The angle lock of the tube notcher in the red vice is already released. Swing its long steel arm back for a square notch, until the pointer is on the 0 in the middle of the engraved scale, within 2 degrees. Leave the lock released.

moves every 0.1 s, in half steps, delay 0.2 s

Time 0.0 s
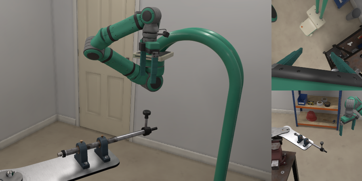C518 R519584547501600500531499405128e450560597

hold
R499500499500504497500
R496500493502510493500
R495498486503516489500
R497498481504522486500
R495500480502526485500
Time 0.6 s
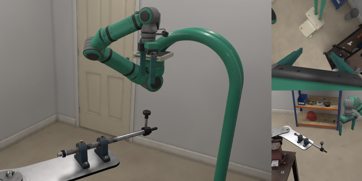C518 R518584545504600500526499403128e449560597

R493500477502528482500
R493498474501530480500
R491498473500530482500
R491500473500530482500
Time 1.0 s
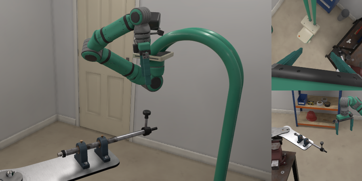C518 R517584540517599501506500400128e447562599

R492500470498530480496
R492500470497530481500
R490500468495530483500
R489500467495530483500
